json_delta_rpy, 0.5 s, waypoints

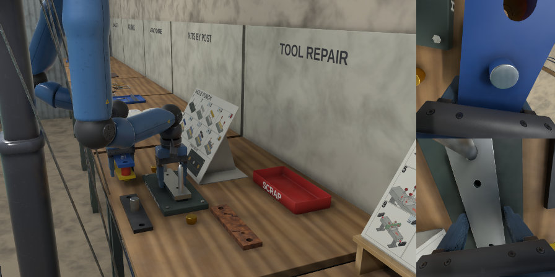R 312 -30 41, 0 0 -100, -100 1 0, 65. L 180 156 29, 0 0 -100, -100 0 0, 58. Base. Camera -29 -1217 569, 35 89 -29, 93 -37 0

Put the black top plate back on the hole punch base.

{"right": {"position": {"x": -2.6, "y": -1.3, "z": 19.5}, "grip": 0.76}, "left": {"position": {"x": -0.1, "y": -0.2, "z": 8.8}, "rotation": {"roll": 0.1, "pitch": -0.1, "yaw": 0.0}, "grip": 0.52}}
